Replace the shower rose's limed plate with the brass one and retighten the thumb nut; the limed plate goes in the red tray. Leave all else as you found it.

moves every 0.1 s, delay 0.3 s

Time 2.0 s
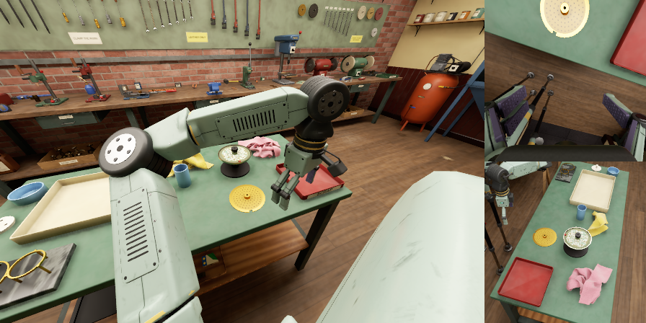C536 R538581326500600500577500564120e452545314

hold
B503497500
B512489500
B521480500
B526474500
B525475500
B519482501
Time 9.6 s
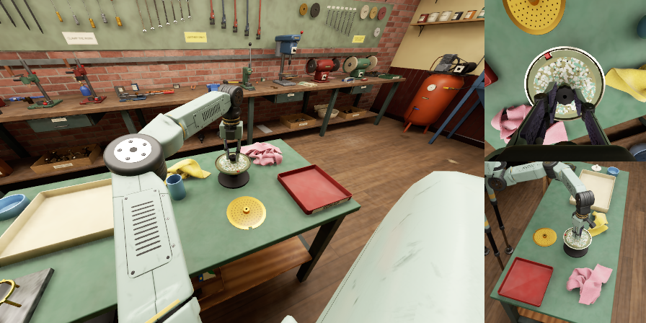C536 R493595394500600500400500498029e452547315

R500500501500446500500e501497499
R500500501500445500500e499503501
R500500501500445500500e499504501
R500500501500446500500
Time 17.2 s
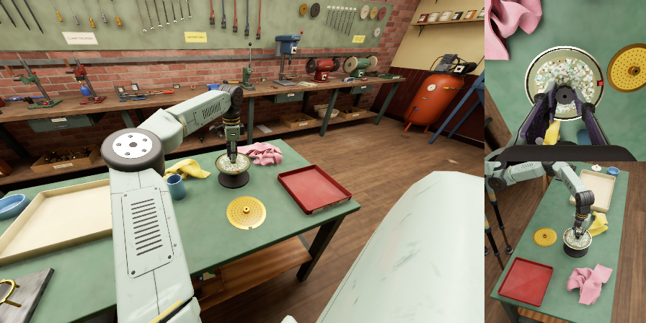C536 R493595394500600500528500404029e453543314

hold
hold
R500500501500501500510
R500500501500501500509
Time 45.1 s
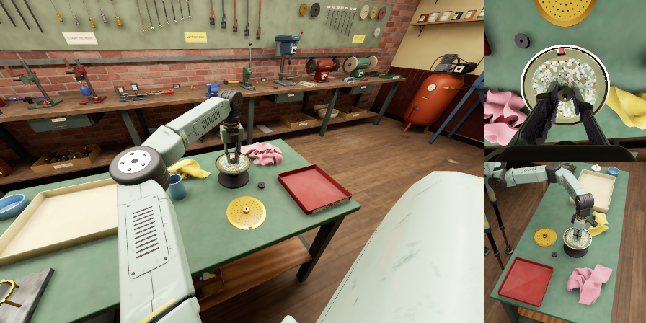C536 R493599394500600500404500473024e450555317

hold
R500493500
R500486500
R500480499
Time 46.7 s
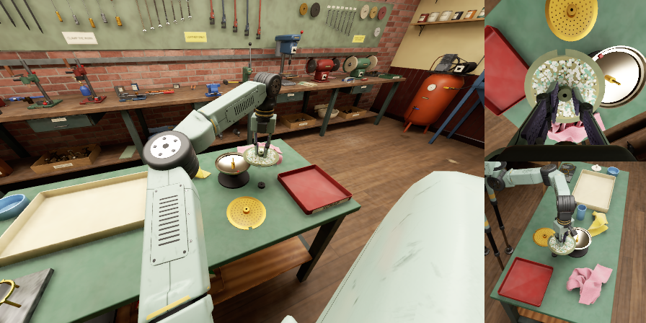C536 R525586387500600500404500529024e466549322

R549507489500524499500
R548510490500523500500
R548512489500523500500
R545517490501523500500
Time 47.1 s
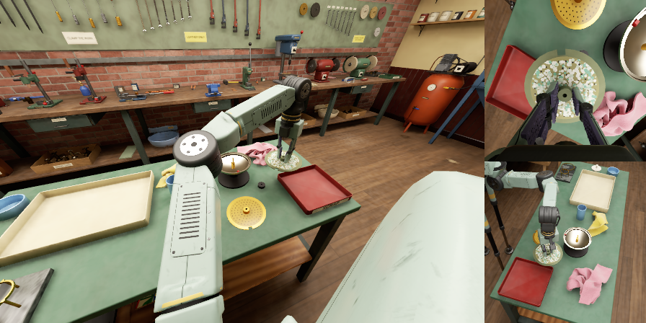C536 R547588382500600500422500562024e479550325

R541522491501523499500
R534528492500522499500
R527531494500521500500
R515527497500516500500
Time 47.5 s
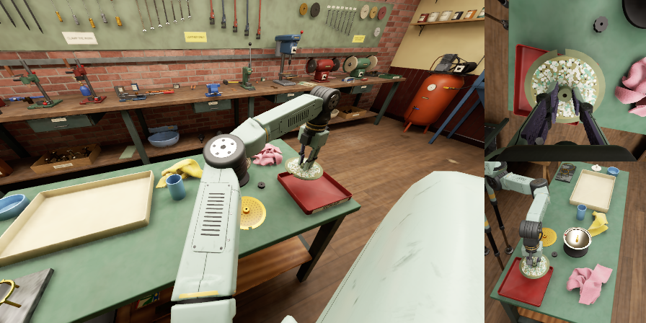C536 R568595378499600500448500586024e494554328

R506520498500511499500
R501510499500505499500
hold
hold
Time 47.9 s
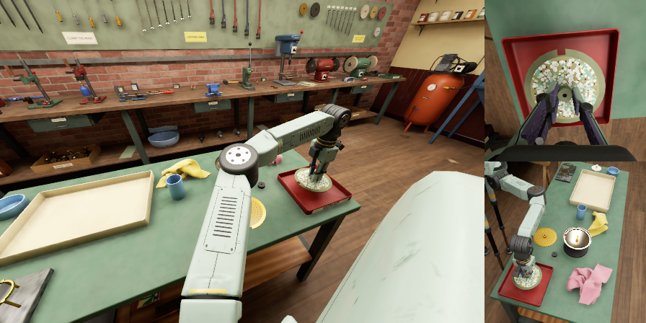C536 R578608376499600500475500597024e502561329

R500498500500500500500
R500499500
R500507500
R500516500
R500519500
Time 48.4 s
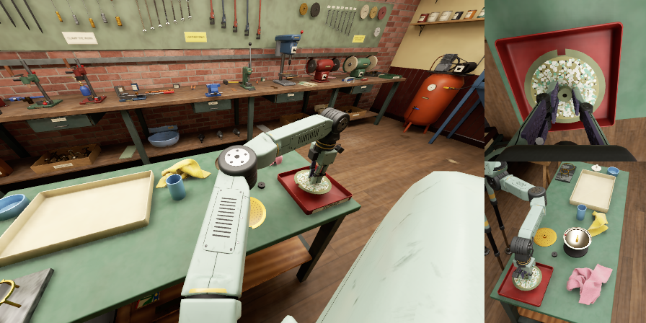C536 R578610376500600500477500597024e501562329

R500517500
R500512500
R499507500
R499502500
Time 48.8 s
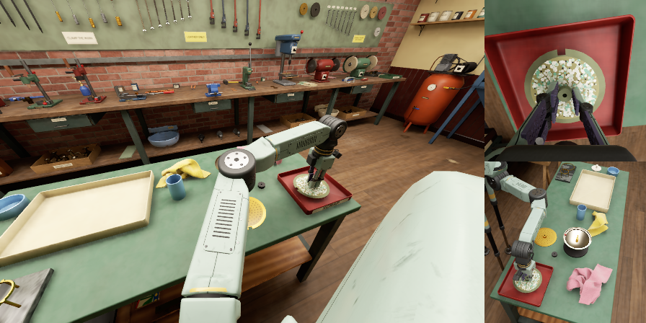C536 R578617376500600500477500597024e501565330

hold
hold
R500501500500500500518
hold
hold
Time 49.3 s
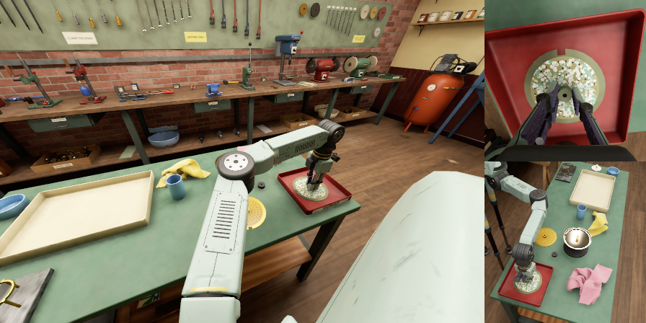C536 R578620376500600500477500597024e500567330

hold
hold
hold
R500495500500501500500
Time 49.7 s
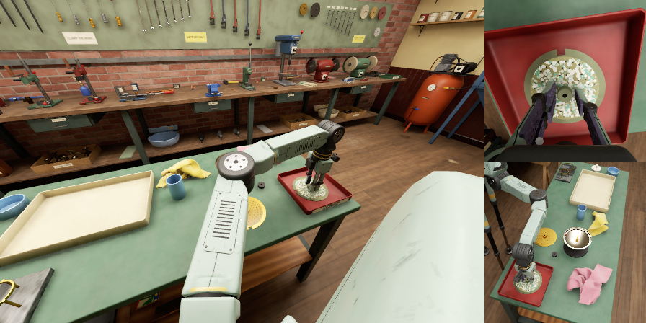C536 R578620376500600500477500597038e500567330

R500485499500502500500
R494475497500508500500
R483468493500518500500
R470469489500525500500
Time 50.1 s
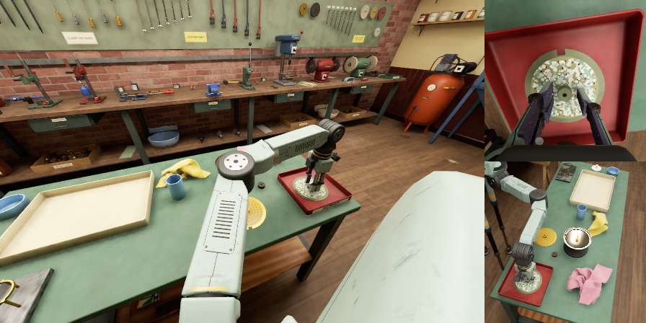C536 R578619376500600500478500598042e500567330

R460475484500528500500
R454485481500528501500e451498496
R451491480499529501500e448495491
R449495480499529500500e446490486
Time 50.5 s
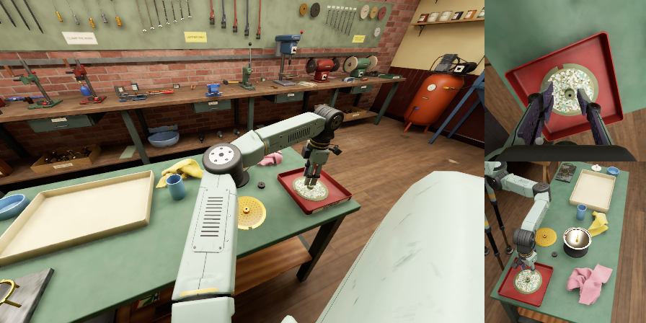C536 R568606372500600501507499600042e492561329

R449498480499529500500e448494484
R450500479499529501500e451504484
R449502479499529501500e452500479
R450504480499529501497e453495474
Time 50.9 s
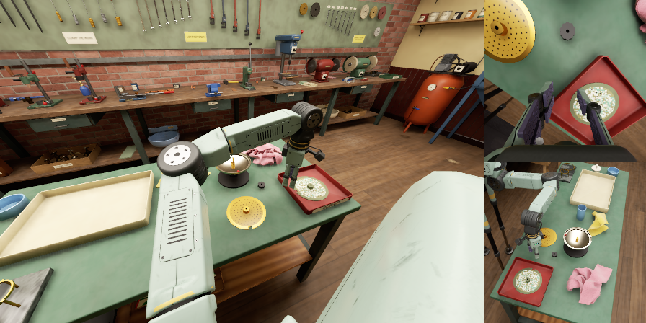C536 R547602363501600501548498588042e469557325

R450507480498529501500e455502473
R452511480498529500497
R456516482499527500500
R466520486499523501500
